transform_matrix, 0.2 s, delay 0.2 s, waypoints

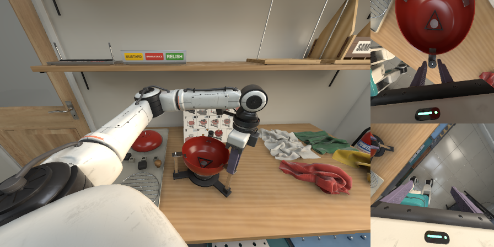R 336 -161 1258, 0 0 -100, 0 -100 0, 128. L 466 199 1018, 0 0 -100, 98 20 0, 35. Base. Head 50 30. Camera 128 69 1381, 56 66 -50, 77 -64 0
right matrix: 1.000 0.000 0.000 0.336 0.000 -1.000 0.000 -0.161 0.000 0.000 -1.000 1.258; gripper: 0.128
left matrix: -0.200 0.980 0.000 0.466 0.980 0.200 0.005 0.199 0.005 0.001 -1.000 1.018; gripper: 0.035
base: 0.000 0.000 0.000
head: 0.873 0.522

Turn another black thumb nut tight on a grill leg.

right matrix: 1.000 0.000 0.000 0.335 0.000 -1.000 0.000 -0.162 0.000 0.000 -1.000 1.258
left matrix: -0.273 0.962 0.000 0.466 0.962 0.273 0.005 0.199 0.005 0.001 -1.000 1.019; gripper: 0.018
base: 0.001 0.000 -0.001
